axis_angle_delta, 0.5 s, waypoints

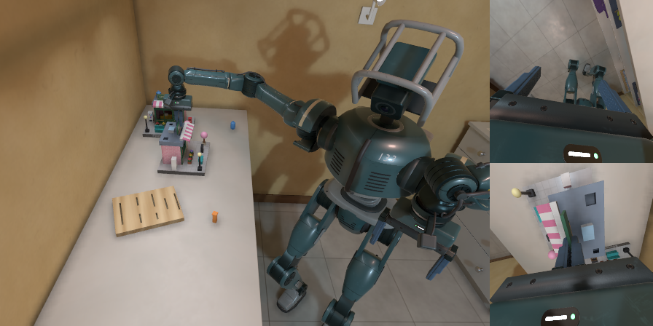R 235 -729 965, 0 -1 -100, 68 -73 0, 4. L 360 211 1110, 0 0 -100, 0 -100 0, 110. Base. Camera 898 208 1624, -61 -51 -60, -68 73 7

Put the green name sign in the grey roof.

right position: 0.0 0.1 -0.5; rotation: 0.98 0.20 0.03 0.7; gripper: 0.0
